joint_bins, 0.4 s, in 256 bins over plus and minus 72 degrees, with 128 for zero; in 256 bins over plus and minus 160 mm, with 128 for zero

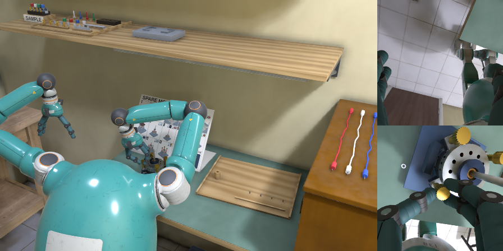R joints 140 39 -78 116 -70 100 6, 358 -20 982, 16 -27 -95, 15 -95 29, 8, tips 0 -13 144, 12 13 147, -12 11 146. L joints 124 109 -53 121 -51 115 -37, 320 341 1094, 0 0 -100, 0 -100 0, 126, tips 0 75 145, 12 -74 147, -12 -74 147. Torso joints 376. Camera -834 -500 1815, 86 20 -46, 22 -98 0

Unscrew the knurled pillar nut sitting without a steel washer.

126 128 130 129 127 130 39 0 128 128 128 128 127 127 128 127 127 128 128 128 128 128 128 128 255 128 128 128 128 128 128 128 128 128 128
